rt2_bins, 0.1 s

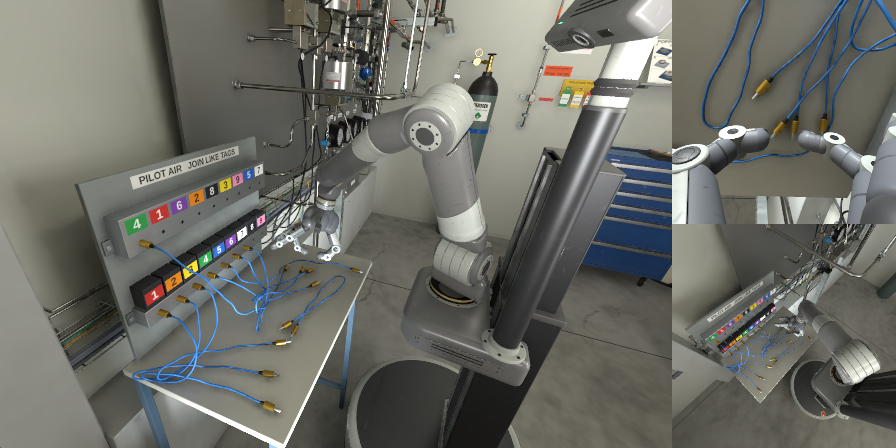R 497 13 815, 15 15 -98, 94 28 18, 31, tips 0 -28 158, 30 122 159, 0 26 160, -30 125 157. Camera 97 750 1353, 36 -82 -45, -90 -43 6

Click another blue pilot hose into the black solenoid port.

0 137 133 122 113 127 115 203 128 128 128 128 128 128 128 128 128 128 128 128
